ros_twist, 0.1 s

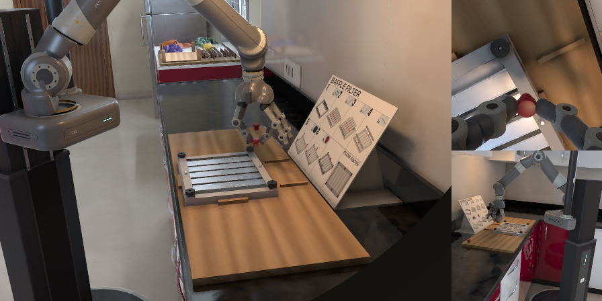R 503 366 117, 3 1 -100, 98 19 3, 17, tips 0 -21 175, 30 99 175, 0 19 178, -30 99 175. Base. Camera 1110 -828 586, -48 80 -36, 86 50 -3

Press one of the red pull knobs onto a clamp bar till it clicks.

twist: {linear: {x: 0.103, y: -0.145, z: -0.006}, angular: {x: 0.00, y: -0.03, z: -0.05}}
gripper: {position: 0.002}
thumb: {thumb_x: 0.000, thumb_y: 0.000, thumb_z: 0.000}
index: {index_x: 0.000, index_y: 0.000, index_z: 0.000}
middle: {middle_x: 0.000, middle_y: 0.000, middle_z: 0.000}
ring: {ring_x: 0.000, ring_y: 0.000, ring_z: 0.000}
cmd_vel: {linear: {x: 0.000, y: 0.000}, angular: {z: 0.00}}
